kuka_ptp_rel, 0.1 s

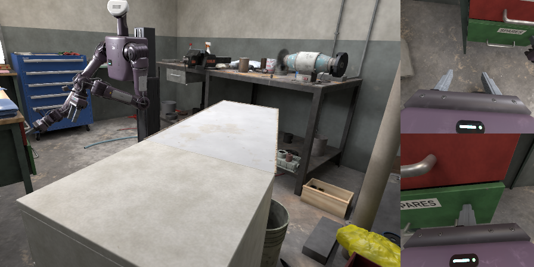R joints 35 23 -78 62 28 -31 64, 665 -132 593, 89 -1 -45, -1 -100 -1, 0. L joints -5 -2 2 122 -38 -92 34, 474 181 743, 43 0 -90, -1 -100 0, 68. Torso joints 591. Base. Camera 863 1608 1160, -65 -68 -34, -73 68 4

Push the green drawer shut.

R: PTP_REL {A1 -0.12, A2 -0.17, A3 -0.24, A4 -0.26, A5 0.77, A6 0.26, A7 -0.11}
R: GRIP(1.8)
